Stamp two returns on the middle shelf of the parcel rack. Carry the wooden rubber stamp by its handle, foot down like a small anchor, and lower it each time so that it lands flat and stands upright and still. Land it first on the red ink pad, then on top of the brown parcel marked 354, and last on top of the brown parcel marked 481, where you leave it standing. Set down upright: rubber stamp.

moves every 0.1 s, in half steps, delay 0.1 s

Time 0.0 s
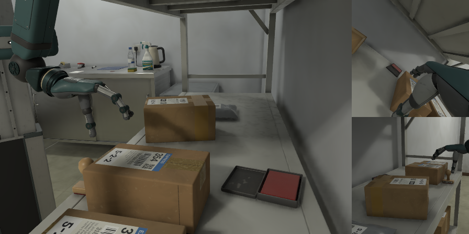C516 R460546397545588484580452463096t515488623i524605624m506606625e440430401

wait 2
Ri501500500
Ri502500500m501500500
Rm502500500
Rm502500500
hold
Ri501500500
hold
Rt500501500i500499500m500499500
R501500488504504500500t500511501i500485501m500488500
R505500472510512503500t500513501i500485501
R507500456517518506500t500514501i500487500m500488500
R504500446523524508500t500513500i500489500m500488500
R500500444525526507500t500513500i500488500m500488500
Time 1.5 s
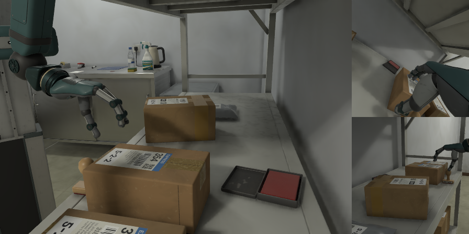C516 R461546391542590488577458452073t515503625i524589625m506593625e437426398

R496496447527528507500t500512500i500494500m500488500
R491494453527528507500t500504500i500495500m500495500
R486492458527526507500t500503500i500497500m500495500
R483492466526526505500t500499500i500499500m500499500
R481490470526526505500t500504500i500498500m500497500
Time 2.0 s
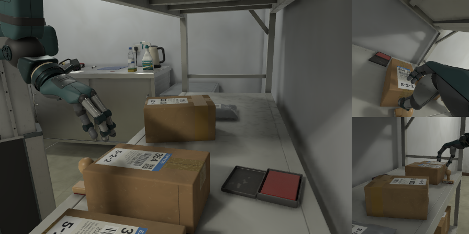C516 R459545380535594502565477427050t515514624i524578625m506579625e428416393

R478490476528528505500t500499500i500499500m500499500
R478492480528528503500t500504500i500497500m500497500
R478494484526528503500t500501500i501500500m500499500
R477496486526528503500t500501500i500501500
R477500490526528503500i500501500
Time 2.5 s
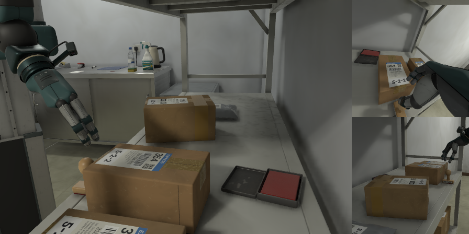C516 R454543375535592516545498411045t515517625i524577625m506577625e420409392

R477502492524528503500
R479508492524530501500
R479512492524530501500
R481520492524530501500
R483526490522530500500
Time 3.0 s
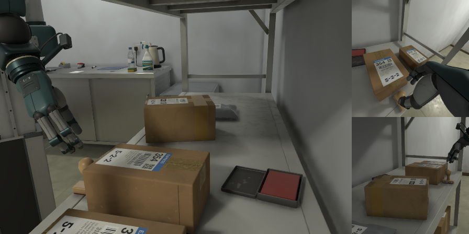C516 R449545374540588526520520404046t515517625i524577625m506577625e416406390

R489530491518526500500
R495532493514520499500
R498526496508512499500
hold
hold
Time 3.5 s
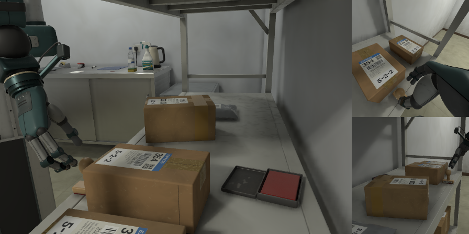C516 R447552373545584530503532405046t515517625i524577625m506577625e418411386

hold
hold
hold
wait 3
R500498500e493498505
Re489498509
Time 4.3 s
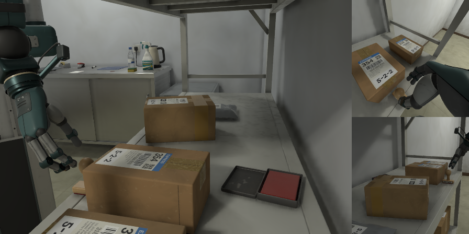C516 R447552372545584530503532405046t515517625i524577625m506577625e418412386

Re487500511
Re487498511
Re487500511
Re485500512
Re484502514
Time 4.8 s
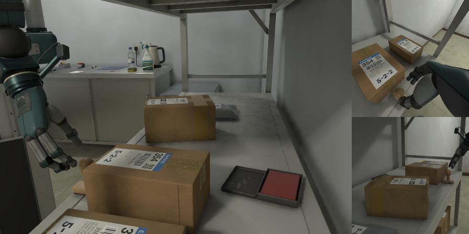C516 R447552372545584530503532405046t515517625i524577625m506577625e415412388

Re480502518
Re478502520
Re476504520
Re473504523
Re473506525
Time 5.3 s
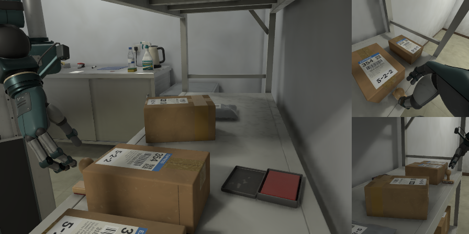C516 R447552372545584530503532405046t515517625i524577625m506577625e411412393

R500498500e469506527
Re467508529
Re469510527
Re487504509
Re464516532
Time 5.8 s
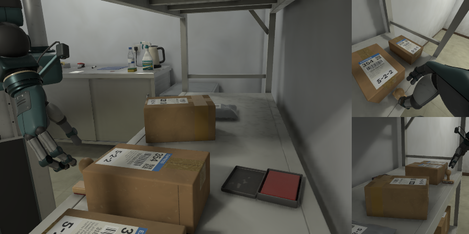C516 R447551372545584530503532405046t515517625i524577625m506577625e405413397

Re478508518
Re462514534
Re469514529
Re485504510
Re462518534
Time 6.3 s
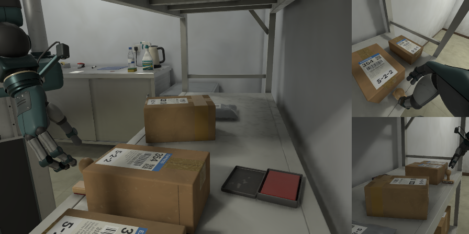C516 R447551372545584530503532405046t515517625i524577625m506577625e402414400

Re476510520
Re469512525
Re460520532
Re449526545
Re476512520
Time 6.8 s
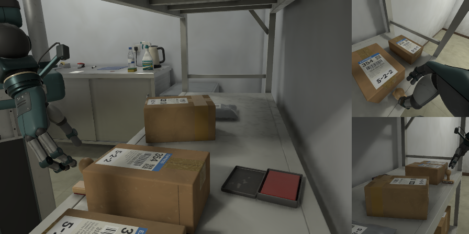C516 R447551372545584530503532405046t515517625i524577625m506577625e395418406

Re471516523
Re463524530
Re451534543
Re467524529
Re478518520
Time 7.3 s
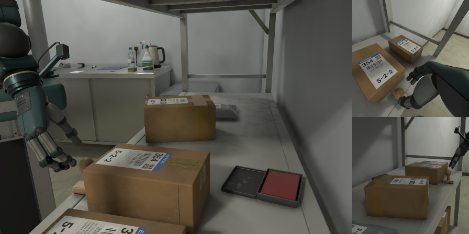C516 R447551372545584530503532405046t515517625i524577625m506577625e388422412

Re478520520
Re476520522
Re476520522
Re476520522
Re476520522
Re476520522
Re476520522
Re476520522
Re476520522
Re473520523
Re473520523
Re476520522
Re476520522
Re476520522
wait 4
R500498500
Re489506507
Re484510514
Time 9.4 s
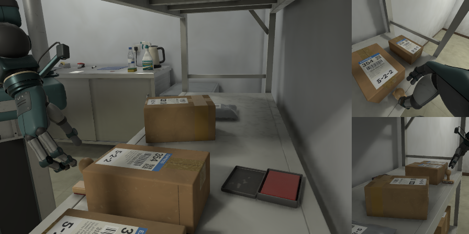C516 R447551372545584530503532405046t515517625i524577625m506577625e389421412

Re480514518
Re478516518
Re476518520
Re473522523
R500498500e471526527
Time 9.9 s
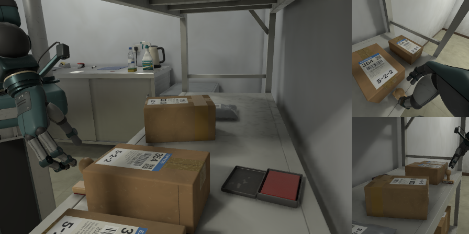C516 R447551372545584530503532405046t515517625i524577625m506577625e384425416

Re469530529
Re478520518
Re464538532
Re471534527
Re478524520
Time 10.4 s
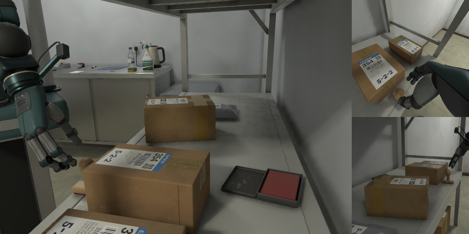C516 R447551372545584530503532405046t515517625i524577625m506577625e378430421

Re480524518
Re478526520
Re478526520
Re485516510
Re464542532
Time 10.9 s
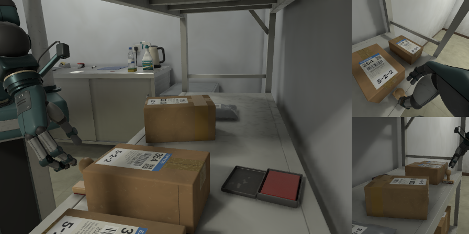C516 R447551372545584530503532405046t515517625i524577625m506577625e378430421

Re469536527
Re485514510
Re465544530
Re469538527
Re478528520
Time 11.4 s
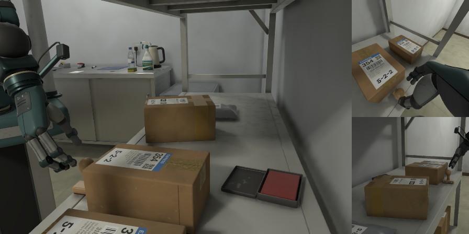C516 R447551372545584530503532405046t515517625i524577625m506577625e375434424

Re487516509
Re467546531
Re471540525
Re480528518
Re480528518
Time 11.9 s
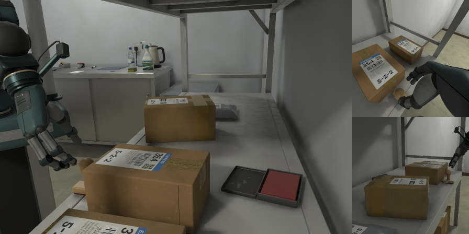C516 R447551372545584530503532405046t515517625i524577625m506577625e373436426

Re480528518
Re480530518
Re480530518
Re480530518
Re480530518
Re480530518
Re480530518
Re480530518
Re480530518
Re478530518
Re480530518
Re480530518
Re480530518
Re480530518
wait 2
R507500495504500504500
R513500491507500509500
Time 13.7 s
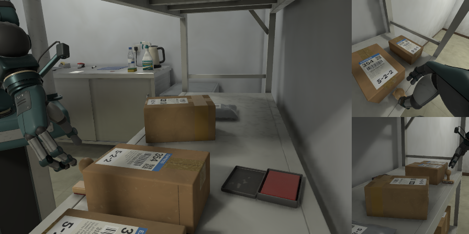C516 R447551372545584530503532405046t515516625i524577625m506577625e373436426

R511500493
hold
hold
R498500500500500500500
hold
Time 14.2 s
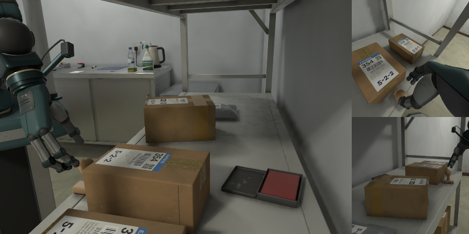C516 R449551371542585533502535406046t515517625i524577625m506577625e375436424

R500500500
hold
Re498506504
R500498498e491512507
Re487520511
Re482524514
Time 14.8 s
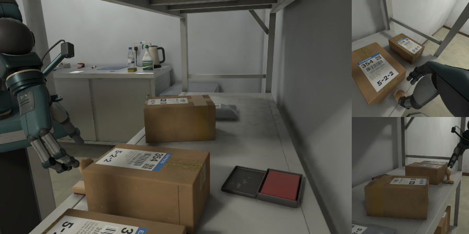C516 R449551371542585533502535406046t515517625i524577625m506577625e375438424

Re480530518
Re478536520
Re478540520
Re478542520
Re478544520
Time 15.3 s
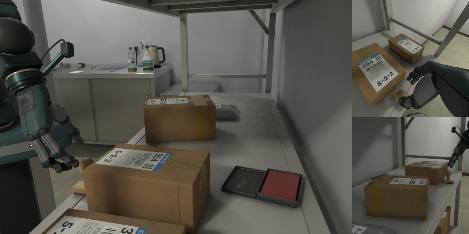C516 R449551371542585533502535406046t515516625i524577625m506577625e370445429

Re480544518
Re482544516
Re482544514
Re485542512
Re487538511
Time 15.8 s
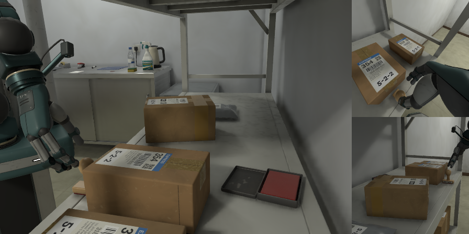C516 R449551371542585533501535406046t515517625i524577625m506577625e364457433

Re491530507
R500502500e493524505
Re496516504
hold
hold
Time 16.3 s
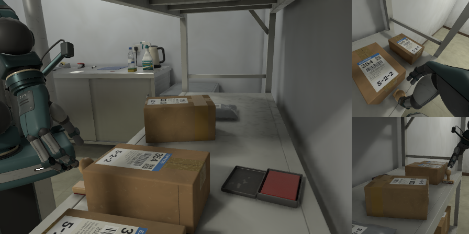C516 R449551371542585533502535406046t515517625i524577625m506577625e362464436

hold
hold
R501512508496498496500
R503524514495496493500
R504532519495496493500
R508534519498494498500t500501500
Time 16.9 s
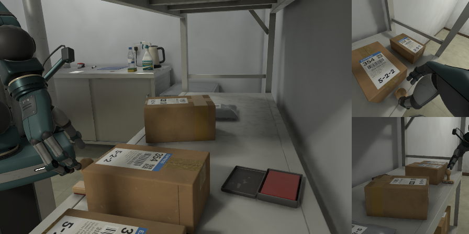C516 R449554373544584531504533406046t515517625i524577625m506577625e361464436

R508530515t500505499i500498499m500498499
R509524511500496500500t500505500i500495500m500495500
R507516509t500512500i500488500m500488500
R505510507t500506500i500492500m500492500
Rt500504499i500499499m500499499
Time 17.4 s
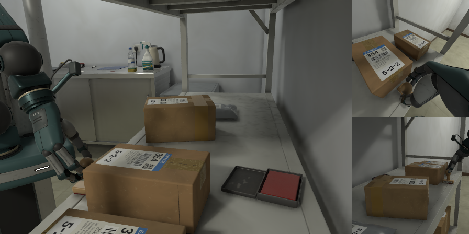C516 R451560376543584532508532406029t515525624i524569625m506569625e363464434

R502502500500500500500t500507498i499498499m500499499
R500502500t501510498i499496499m500497499
hold
hold
Ri500495499m500496499
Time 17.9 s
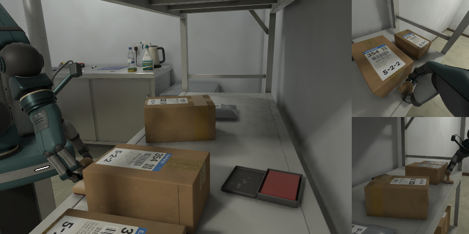C516 R452560376543584532508532406025t516528624i524569625m506567625e363464434

Rt500508498
hold
R500498500t500505499i499497500m500498500
R500490500
R500480502500498500500
R502476520502494502500
R506476543504488504500
R511476566505482509500
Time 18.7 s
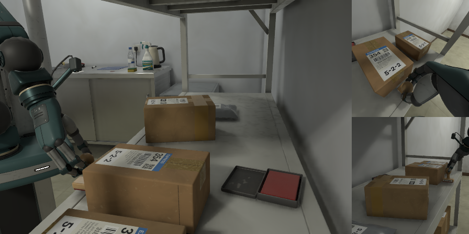C516 R451557378542584533509533406025t515528624i524569625m506568625e361464435

R518476576507476511500
R530474582505474509500t500506499i500496499m500497499
R544474577502474502500t500507499i500495499
R559478569499476494500t501509498m500496498
R574486558497478488500
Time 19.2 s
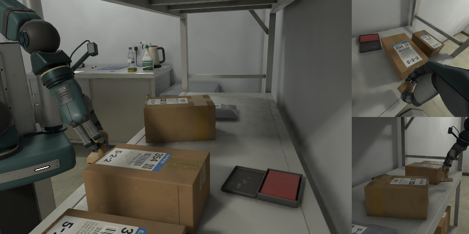C516 R456551395529585543525537410025t515528624i524568625m506567625e357465436

R584498543497484486500t501510498i499494499m500495499
R589508530497486488500
R584514519497490490500
R577514512499492492500
R561512509499494492500
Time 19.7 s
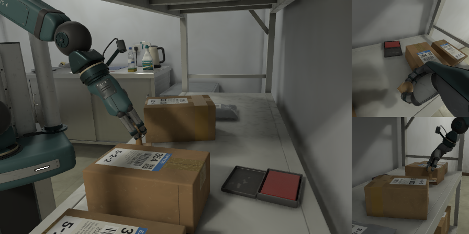C516 R476551405530584545541531414025t515528624i524568625m506567625e368464430

R546508507499496494500
R526504505
Rt501506499i499496499m500497499
hold
hold
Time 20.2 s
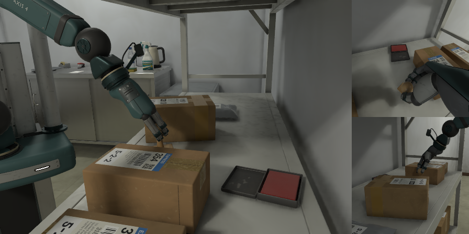C516 R486553406532583545544529415025t515528624i524568625m506567625e377464428

R500498500t501507498i500496499
Re494510501
Re492520503
Re488528503
Re486532503
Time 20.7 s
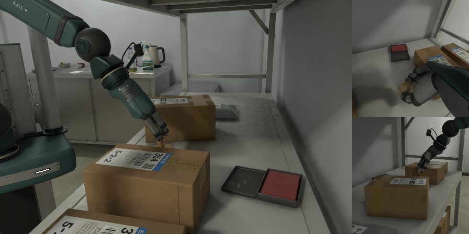C516 R486553406532583545544529415025t515527624i524568625m506567625e376466428

Re485536504
Re485538504
R500498500500498500500e487538505
Re490538503
Re490534503
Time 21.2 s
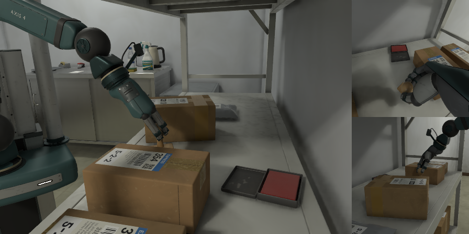C516 R486553406532583545545529415025t515527624i524568625m506567625e372475429

R500500500500500500500e496514502
Re492534503
Re490536503
hold
hold
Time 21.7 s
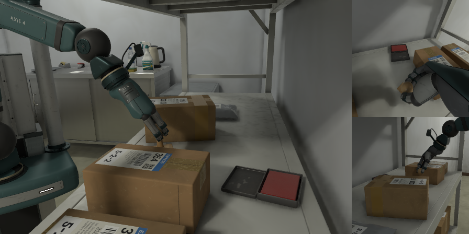C516 R486553406532583545545529415025t515527624i524568625m506567625e371481430

hold
hold
hold
R523502492
R550504483500500498500
R575508472498502496500
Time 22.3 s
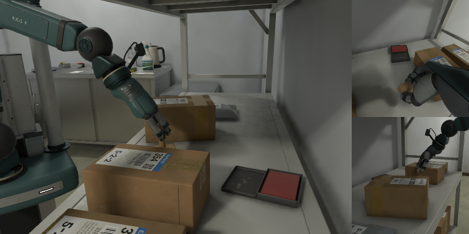C516 R489553405532583545545529415025t515527624i524568625m506567625e372481429

R588506467499502494500
R595504462499502494500
R597502458498502496500t501508498i499495499m500496498
R593500454498504496500t501510498
R592496451i499494499
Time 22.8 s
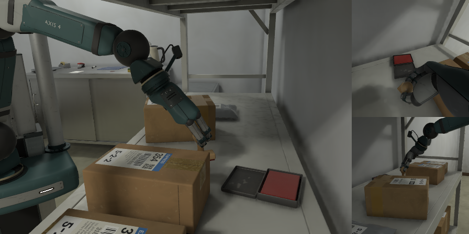C516 R512554396535583544544526414025t516527624i524568625m506566625e393486423

R594496448500504496500
R592494445500504498500
R586494445500504500500
R582492444500504500500
R574496448502504502500
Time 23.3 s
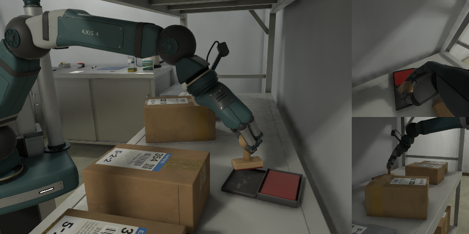C516 R536553383537583542542526413025t516528624i524568626m506566625e415498414

R563498454502504502500
R548502465502504502500
R535504474502502502500
R520502484
hold
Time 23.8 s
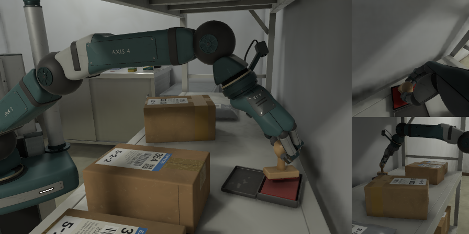C516 R549553373535584543538529412025t516528624i524568626m506566625e433518406

R500496500
hold
R500502500
R498506502
R496510502
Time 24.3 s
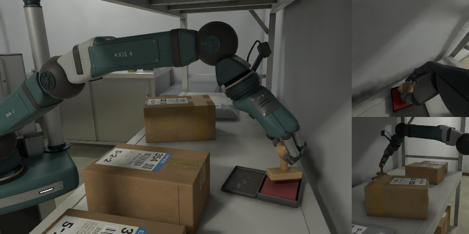C516 R549554373535583542538529412025t516528624i524568626m506566625e435520406

R496512502
R498512500
R500512500
R500508500t501507498i499496499m500497499
R500506500t500502500i500499500m500499500
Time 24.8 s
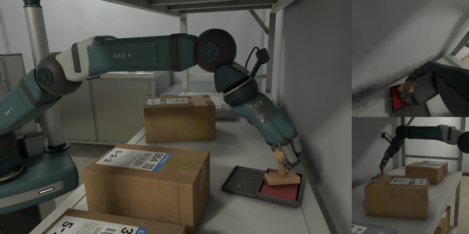C516 R549557373535583542538529412025t516528624i524568626m506566625e433518406

Rt500499500i500501500m500501500
Rt500497500i500503500m500503500
Rt500495500i500505500m500505500
Rt500492500i500507500m500509500
Ri500505500m500506500
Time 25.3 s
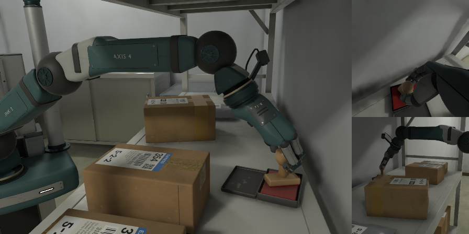C516 R549557373535583542538529412033t516523624i524572626m506571625e433518406

Ri500502500
Rt500499500
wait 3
R500498498
hold
R502500498500500498500
R502500500497502490500
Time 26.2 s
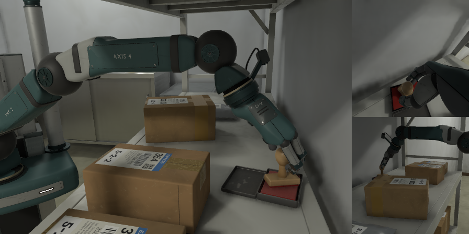C516 R549557373535583542538529412042t515518624i524575626m506575625e434518406

R498500500496504477500
R494498501495506471500
R494500501495506471500
R496502500495506471500
R496502500495506471500
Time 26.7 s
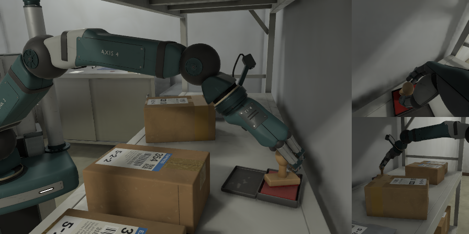C516 R549557373551577538539518410042t515518624i524575626m506575625e426508409

R494502499495504471500
R496504500495504471500
R496504500495504469500
R496504502495504471500
R498500502498502482500
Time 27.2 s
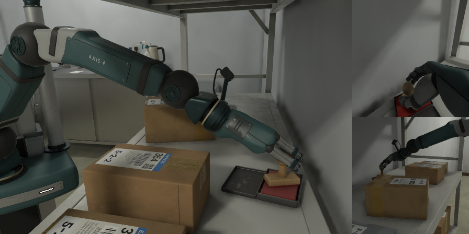C516 R549557373571563532539504408042t515518624i524575626m506575625e419501411

hold
hold
hold
Rt500511500i500494500m500489501
R498500498
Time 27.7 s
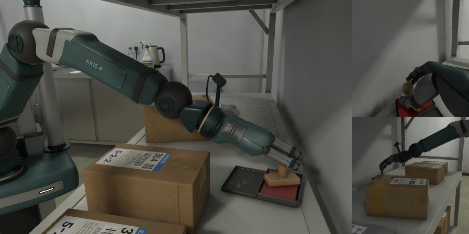C516 R549557373576557531538500407041t515519624i524575626m506575625e418501412

Rt500505500i500494500m500495500
Ri500494500m500499500
R500500500t500503499i500498499m500496498
Rt500508498i499497499m500494498
Rt500509498
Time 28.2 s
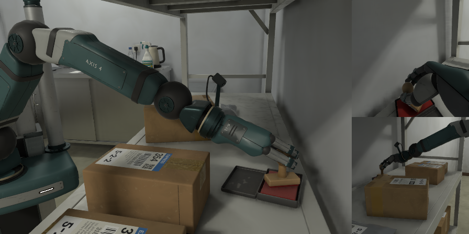C516 R549557373576557531538500407026t516526625i524567625m506567625e418501412

hold
Rt500507499
hold
hold
hold
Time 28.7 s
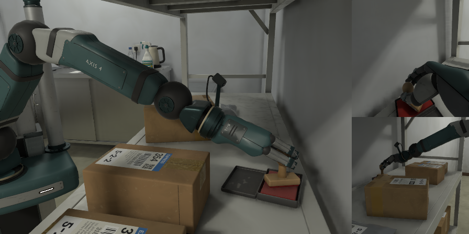C516 R549557373576557531538500407025t515527625i523567625m506566625e418501412

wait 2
R498498500
R498494500
R498486498
R500476498
R490464499500500500500
R474452497500502500500
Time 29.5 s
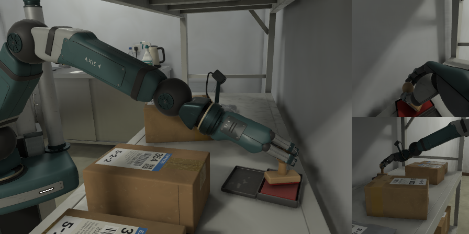C516 R549555373576557531538500407025t515527625i523567625m506566625e418500412

R448444495500504500500
R427440490500506500500
R413440489500506500500
R407442488500508500500t500508498
R405450488500508500500t500509497i500497499m500494498
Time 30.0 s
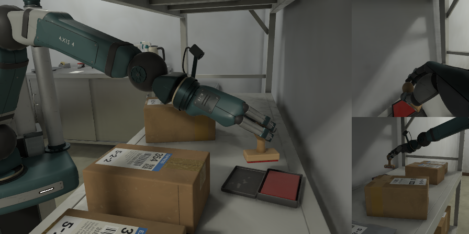C516 R535541371577557528534500406025t515527625i523567625m506566625e404491415

R401464489500508502500t500510497
R396478491500508502500
R392490493500510502500
R390496494500510500500
R392500495500512500500
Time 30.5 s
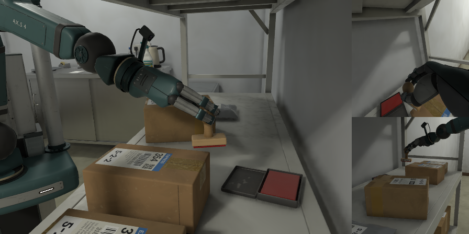C516 R509533368579557522527500404024t515527624i524567625m507566625e382483423

R400502493500510502500
R410504492500510502500
R428506494500508502500
R446510496500508502500
R466508496
